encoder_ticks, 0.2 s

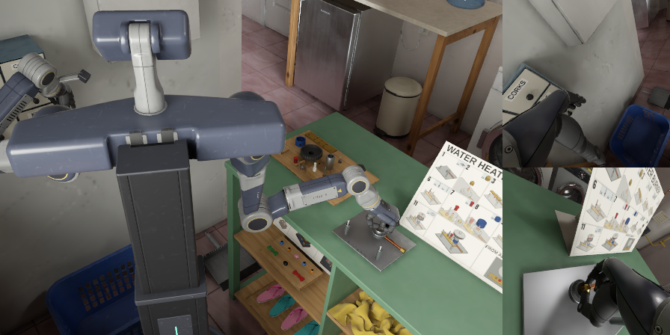R joints 57 13 34 94 -16 -69 14, 91 -645 31, 1 1 -100, -27 -96 -1, 2, tips 18 34 106, 18 59 108, 7 43 66, -10 40 59, -21 40 53. L joints 72 83 -55 125 76 -98 45, 402 259 339, 0 0 -100, -100 0 0, 96, tips 15 12 123, 21 -106 124, 4 -106 125, -13 -107 122, -28 -102 104. Torso joints 657. Base. Camera -824 -51 1102, 76 -15 -64, -17 -98 2
2695,2200,2437,3118,1869,1259,2205,2,18,34,106,18,59,108,7,43,66,-10,40,59,-21,40,53,2863,2994,1422,3468,2908,932,2557,96,15,12,123,21,-106,124,4,-106,125,-13,-107,122,-28,-102,104,657,0,0,2048

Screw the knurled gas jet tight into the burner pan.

2626,2253,2437,3062,1639,1165,2555,0,18,39,104,19,52,104,7,44,64,-10,41,58,-21,41,51,2863,2994,1422,3467,2908,932,2556,96,15,12,123,21,-106,124,4,-106,125,-13,-107,122,-28,-104,102,657,0,0,2048
